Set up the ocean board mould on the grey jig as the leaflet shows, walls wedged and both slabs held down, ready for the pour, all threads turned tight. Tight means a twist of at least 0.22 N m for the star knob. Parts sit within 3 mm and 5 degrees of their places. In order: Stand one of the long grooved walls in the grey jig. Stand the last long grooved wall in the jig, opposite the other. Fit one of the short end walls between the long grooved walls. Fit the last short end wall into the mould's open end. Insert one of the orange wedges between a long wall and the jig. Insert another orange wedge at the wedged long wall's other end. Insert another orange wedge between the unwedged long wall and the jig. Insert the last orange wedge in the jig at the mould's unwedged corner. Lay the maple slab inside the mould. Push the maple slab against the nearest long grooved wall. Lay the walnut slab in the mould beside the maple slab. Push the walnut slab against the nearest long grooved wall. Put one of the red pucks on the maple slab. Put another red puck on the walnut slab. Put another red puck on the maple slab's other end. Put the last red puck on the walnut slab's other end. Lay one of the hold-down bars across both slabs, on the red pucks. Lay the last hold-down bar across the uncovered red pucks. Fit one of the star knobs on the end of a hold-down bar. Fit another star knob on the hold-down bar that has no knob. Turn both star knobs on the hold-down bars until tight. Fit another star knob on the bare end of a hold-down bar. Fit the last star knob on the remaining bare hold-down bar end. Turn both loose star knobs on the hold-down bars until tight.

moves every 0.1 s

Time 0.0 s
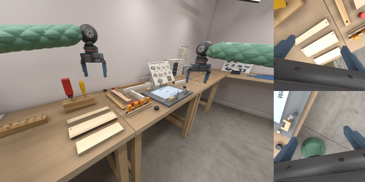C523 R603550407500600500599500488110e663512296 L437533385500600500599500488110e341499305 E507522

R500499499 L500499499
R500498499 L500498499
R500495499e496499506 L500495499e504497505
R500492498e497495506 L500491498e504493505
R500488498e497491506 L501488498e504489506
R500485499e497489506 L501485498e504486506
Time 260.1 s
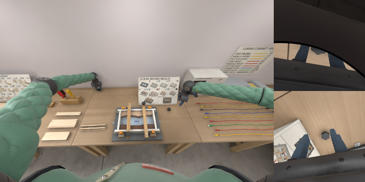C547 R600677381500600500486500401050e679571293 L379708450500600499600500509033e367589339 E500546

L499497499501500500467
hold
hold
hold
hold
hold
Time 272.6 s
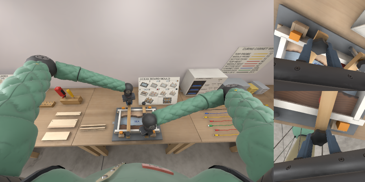C547 R518683312500600500593500536032e637598334 L480683380500600500598500518032e376562350 E500546

R501502499500558500500 L497499497500558500500
R501502499500558500500 L497499497500559500500e509490505
R502502499500557500500 L496499497500558500500
R502502499500556500500 L496499498500556500500e510491505
R502502499500556500500 L496499498500555500500e510491505
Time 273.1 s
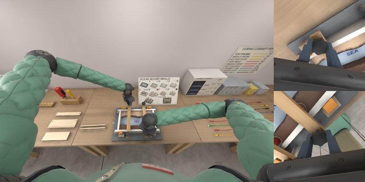C547 R518683312500600500580500440032e641613321 L480683380500600500567500425032e380556352 E500546

R502502498500556500500e506515485 L496499499500557501500e509492504
R502502498500556500500e504524477 L496499499500557501500e508494504
R501502498500555500500 L496499500500555501500e508494504
R502502498500556500500e502516482 L496499500501555500500e509494504
R501502498500555500500e500526474 L497499500501556500500e509494504
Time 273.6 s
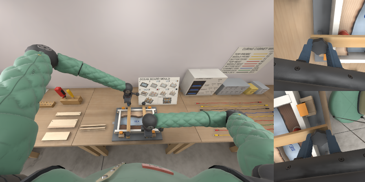C547 R517683312499600500491500400032e643625311 L480684381501600500472500404032e383551354 E500546

R501502498500555500500 L497499500501556501500
R501502497500556500500e501521478 L497499501501556501500e509496504
R501502497500556500500e496526473 L498499501501556500500
R500502498500555500500 L498499501501555500500
R500502498500556500500 L498499501501556500500e508496503
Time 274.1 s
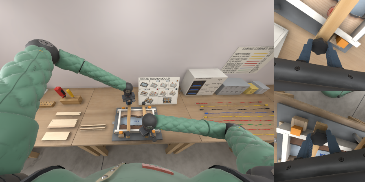C547 R517683312500600501412500453032e641641295 L480683381500600500404500473032e387546356 E500546

R500502498500557500500 L499499501501558500500
R500502498500559500500 L499499500501559500500e511496504
R500502498500558500500 L500499500501558500500
R500502498500556500500e487523470 L500499500501556500500
R499502498500547500500e496507492 L500499499500548500500e489521497
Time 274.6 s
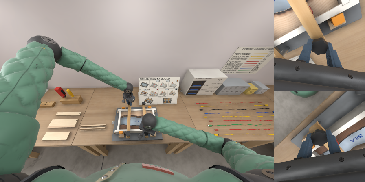C547 R518683313500600501414500552032e635655279 L481683382500600500428500569032e391543358 E500546

R499501499500536501500e504493510 L500498499500537500500e478533493
R499498499500520500500e506488516 L499496500500520500500
R499496498e505490514 L500494500e495509498
R500496498e502493509 L500494500
hold
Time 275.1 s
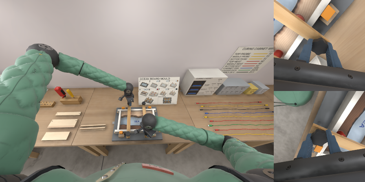C547 R518683312501600500436500577032e637652283 L481683381500600500455500589032e384550355 E500546

hold
R500496498500500500514 L500494500500500500514
hold
hold
hold
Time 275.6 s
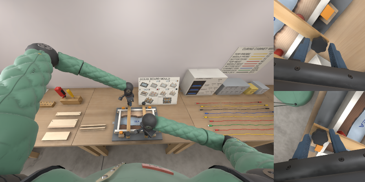C547 R518682312500600500436500577046e637652283 L481682382500600500455500589046e384550355 E500546

R499500500500494500500 L500500499500493500500
R499499500500474500500 L500500499500473500500
R500499500500455500500e504488516 L499500499501454500500e496512498
R500499500500447500500e510472533 L498500499501445500500e496512498
R499500498500446500500 L499499498500445500500
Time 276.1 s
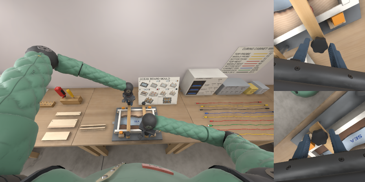C547 R517682312500600500406500533046e640645291 L480682382499600500414499552046e382553354 E500546

R500498500500445500500 L499499498500444499500e497514498
R500499498499446500500 L499499498501444500500
R500499499500445500500 L499498499501443500500e497513498
R499500498500447500500 L500499498500445500500
R499499499500446500500 L500499498500444500500e495515497
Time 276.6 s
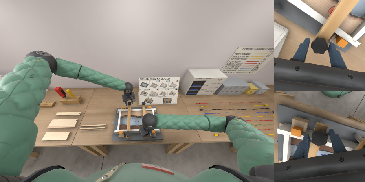C547 R518683312500600501421500438046e642630306 L480682381500600500411500454046e378559352 E500546

R500498499499446500500 L499499499500445500500
R500499499499445500500e499470528 L499500499500444500500e497515497
R499499499500447500500 L499500499501445500500
R499499499500446500500 L499499498501444500500e497514497
R500499498500446500500 L499499498500444500500
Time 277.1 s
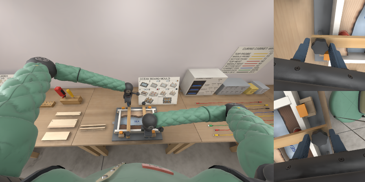C547 R518683312500600500508500400046e642616319 L480683381500600500493500400046e375565349 E500546

R500499499500446500500 L500498499500445500500e498515497
R500499499500445500500 L500500498500444500500
R500499499500444499500e492468526 L499500498500442500500e497516496
R500499499499444499500 L499499499501442500500
R499499499499442500500 L500499499501441500500e498516496
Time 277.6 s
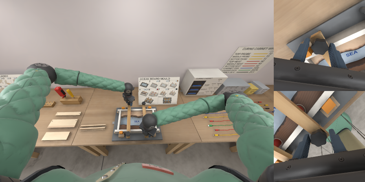C547 R518683312500600501584500445046e638601331 L480683381499600500576500435046e372572347 E500546

R499499499500449500500 L499499498500442499500
R500499499500459500500 L499499499500442499500e497516495
R500499498500472500500 L499499498500442500500
R500499498500487500500 L500499498500443500500
L500500498500444500500e499518495
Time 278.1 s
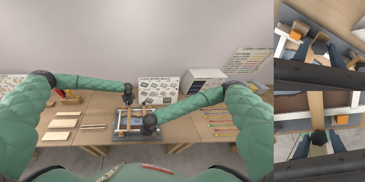C547 R518683312499600501599500517046e635592338 L480683381500600500589500545046e369581343 E500546

L500499499501452500500
R501499499500501499460 L501499499501463500460
R500499499500500499460 L500500498500481500460
R500499499500500500460 L500498500500494500460
R500499499 L499498498500500500490
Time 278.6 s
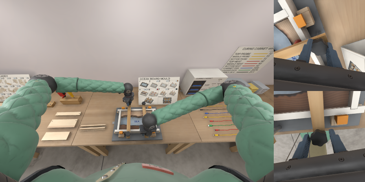C547 R518683312500600500599500517046e634591338 L480683381500600500554500584032e368585341 E500546

L499498498500501500490
L499498498500501500490
R499499499500500500463
hold
R501499499500511500500 L498498498500511500500
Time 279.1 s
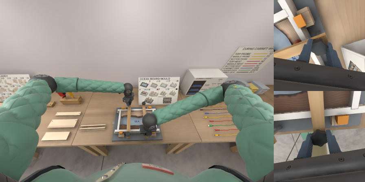C547 R518683312500600500599500517032e634592338 L480683381500600500554500584032e368585341 E500546

R501499499500533500500e508515488 L499499498500533501500e507490507
R501499499500551499500 L499499498500551501500
R501499499500557500500 L499499498500557500500e509485509
R501499499500559500500 L498499498500560501500
R501499499500559500500 L498499498500560501500e508486508
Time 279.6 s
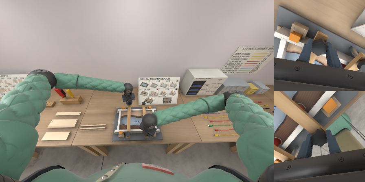C547 R518683312500600500579500438032e639605329 L480683381500600500599500516032e370578344 E500546

R501499499500559500500 L498499498500560501500
R501499499500558500500e507525477 L498499498500559501500e509486508
R501499499500559500500 L498499498500559501500
R501499499500558500500 L498499498500558501500e510486508
R501499499500560500500 L498499498500560501500
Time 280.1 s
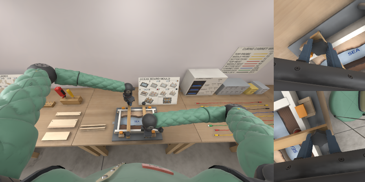C547 R518683312500600500484500401032e642620316 L480683381500600500562500422032e373571347 E500546

R501499499500559500500 L498499498500560501500e509487507
R501499499500559500500 L498499498500560500500e510487507
R501499499500557500500 L498499499500558500500
R501499499500557500500e499524475 L498499499501558500500e509489506
R501499498500556500500 L498499499501556500500
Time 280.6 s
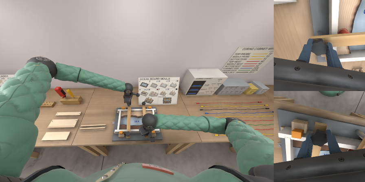C547 R518684312500600500406500465032e642634302 L480684381500600500463500407032e376563350 E500546

R501499498500557500500 L498499499500557500500
R501499498500557500500 L498499499500557500500e508489505
R501499499500556500500 L498499499501557500500
R501499499500556500500e490526471 L498499499501557500500
R500499499500556500500 L498499499500557500500
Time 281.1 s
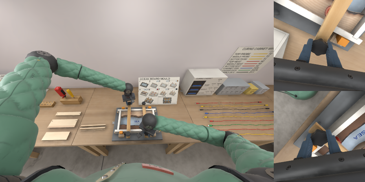C547 R518683312500600500421500561032e639649286 L480683381500600500401500483032e380557353 E500546

R500499499500556500500 L498499499500557500500e510491505
R501499499500548500500 L498499499500556500500
R501499499500541500500 L498499499500557500500e510491505
R501499499500526500500 L498499499500555500500
R501499499500511500500 L498499499500550500500
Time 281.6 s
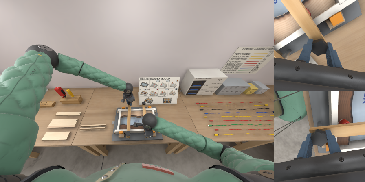C547 R518683313500600500487500599032e632660272 L480683381500600500433500574032e384551355 E500546

L498499499500534500500e507497503
L498499499500515500500
hold
hold
R501499499500500500514 L498499499500501500514
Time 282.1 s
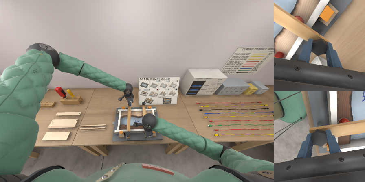C547 R518684313500600500490500599032e632661271 L480684381500600500458500591032e385550355 E500546

hold
hold
L499498499
R499499498500498500500 L500498499500498500500
R499499498501481500500 L500498499500482500500
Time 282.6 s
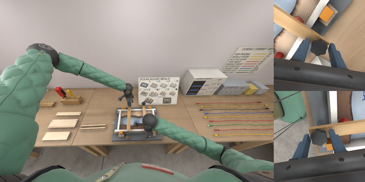C547 R518684313500600500490500599046e632660271 L480684381500600500458500591046e384550355 E500546

R499498499501460500500 L500499499500461500500
R499498500500448500500e515473542 L499499499500448500500e496513498
R499499500500445499500 L499499499501445500500
R500499499500445500500 L500499499501445500500e496512498
R500498498499445500500 L500499498500445500500
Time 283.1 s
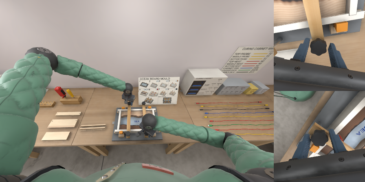C547 R518684312500600501416500554046e639647288 L480684381500600500403500525046e381555353 E500546

R500498498499445500500 L500498498500444500500e497515498
R499498499500444500500 L499499498500443500500
R499499499500445500500 L500498499500445500500e497512498
R499499499500445500500 L499499499500445500500
R500499499499444500500 L500498499501445500500
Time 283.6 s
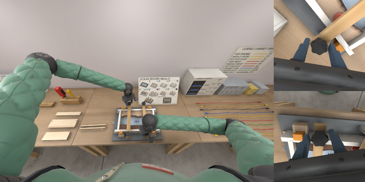C547 R518684312500600501410501457046e642633303 L480683381500600500428500431046e378560351 E500546

R500499499499445500500e502471529 L499500498500445500500e496516497
R499498499500444500500 L500498499500443500500
R499498499500445500500 L499499498500444500500e497514497
R499498499499443500500 L500499498501443500500
R500498499499442500500 L500498499501442500500e497517496
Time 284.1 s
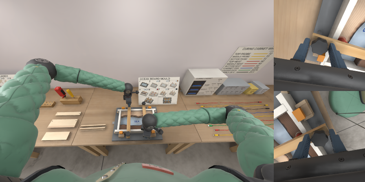C547 R518683312500600501479501402046e642619317 L480683381500600500512500401046e374567349 E500546

R500499498500442500500 L499499499500442500500e497517496
R500499499500442500500 L499499499500442500500
R499499499500441500500e493467527 L500499498500441500500e498517496
R499499499499442500500 L500499498500442499500
R500498499499442500500 L500499499500442500500e497517495
